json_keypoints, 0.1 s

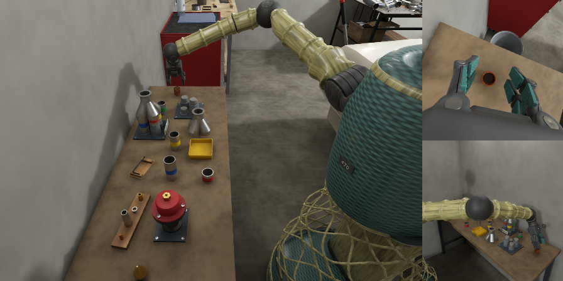R 599 -948 91, -7 -47 -88, -99 14 0, 65. Camera 688 374 735, -17 -75 -64, -98 22 0
{"arm": {"points": [607.0, -891.6, 196.3, 640.8, -954.2, 90.8, 557.0, -942.0, 90.7]}}

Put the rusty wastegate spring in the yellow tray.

{"arm": {"points": [607.0, -892.1, 184.3, 636.4, -953.3, 78.4, 561.6, -942.4, 78.3]}}
